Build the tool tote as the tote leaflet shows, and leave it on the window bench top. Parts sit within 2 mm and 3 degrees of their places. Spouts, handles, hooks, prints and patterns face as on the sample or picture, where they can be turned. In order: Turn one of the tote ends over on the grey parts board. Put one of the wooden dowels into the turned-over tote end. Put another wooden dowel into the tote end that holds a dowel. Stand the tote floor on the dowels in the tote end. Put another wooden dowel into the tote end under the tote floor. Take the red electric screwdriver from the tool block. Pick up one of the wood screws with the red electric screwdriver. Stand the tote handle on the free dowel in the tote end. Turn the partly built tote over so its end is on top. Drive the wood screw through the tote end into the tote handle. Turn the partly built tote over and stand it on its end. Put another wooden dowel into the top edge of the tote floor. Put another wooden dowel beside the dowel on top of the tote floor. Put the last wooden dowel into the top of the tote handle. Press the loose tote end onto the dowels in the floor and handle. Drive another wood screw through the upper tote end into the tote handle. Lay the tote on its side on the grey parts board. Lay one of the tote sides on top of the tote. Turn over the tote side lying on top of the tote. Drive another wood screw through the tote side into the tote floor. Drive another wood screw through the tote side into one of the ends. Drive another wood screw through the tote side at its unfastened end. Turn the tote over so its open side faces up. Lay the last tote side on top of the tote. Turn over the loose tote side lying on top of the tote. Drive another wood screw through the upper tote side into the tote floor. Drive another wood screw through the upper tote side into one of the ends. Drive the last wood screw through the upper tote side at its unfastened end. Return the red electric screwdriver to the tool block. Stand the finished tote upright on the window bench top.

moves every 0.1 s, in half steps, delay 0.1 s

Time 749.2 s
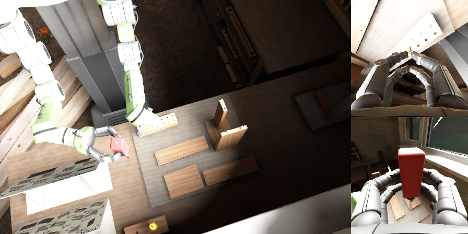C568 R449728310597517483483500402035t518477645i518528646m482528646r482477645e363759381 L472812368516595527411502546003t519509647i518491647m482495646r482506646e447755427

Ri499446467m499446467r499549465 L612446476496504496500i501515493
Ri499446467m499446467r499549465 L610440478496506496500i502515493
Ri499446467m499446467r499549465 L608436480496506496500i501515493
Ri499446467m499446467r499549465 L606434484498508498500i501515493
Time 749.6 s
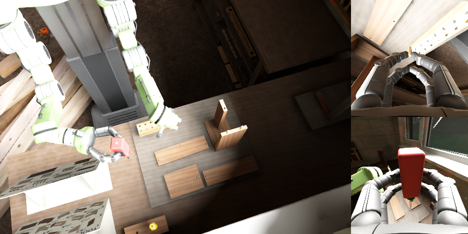C568 R449728310597517483483500402035t518477645i518528646m482528646r482477645e363759381 L496801362518595525412504548003t518510647i518491647m482495646r482506646e454752417

Ri499446467m499446467r499549465 L606432488500508498500i501515493
Ri499446467m499446467r499549465 L606428494500510498500i501515493e555454459
Ri499446467m499446467r499549465 L604428502500512498500i501515493
Ri499446467m499446467r499549465 L604430512502514498500i501515493
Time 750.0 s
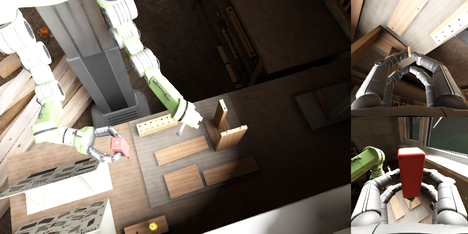C568 R449728310597517483482500402035t518477645i518528646m482528646r482477645e362759381 L519787359519595523415504553003t518510647i518491647m482495646r482506646e465744408

Ri499446467m499446467r499549465 L602436524504516498500i501515493
Ri499446467m499446467r499549465 L597440534504516498500i501515493
Ri499446467m499446467r499549465 L587452544506516500500i501515493
Ri499446467m499446467r499549465 L569466545506514500500
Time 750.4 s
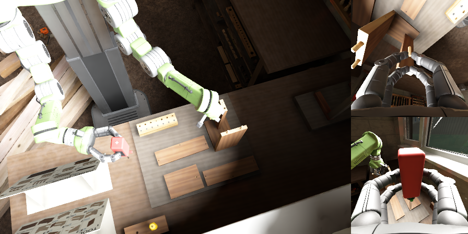C568 R449728310597517483483500402035t518477645i518528646m482528646r482477645e362759381 L541774363522595523421503561003t518510647i518491647m482495646r482506646e477737404

Ri499446467m499446467r499549465 L549478541504510500500
Ri499446467m499446467r499549465 L529486533
Ri499446467m499446467r499549465 L516492520502502498500
Ri499446467m499446467r499549465 L506494510
